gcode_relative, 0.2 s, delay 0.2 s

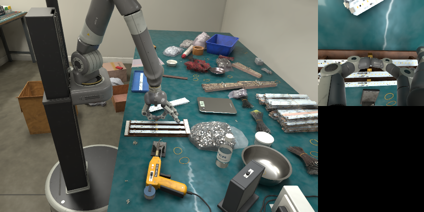R 368 -192 32, 8 -2 -100, 95 -29 9, 0, tips 0 -12 157, 30 111 168, 0 9 160, -30 111 168. Base. Camera 40 -1093 727, 30 79 -54, 95 -32 5

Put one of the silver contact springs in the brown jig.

G91 G1 X0.2 Y-1.6 Z-1.6
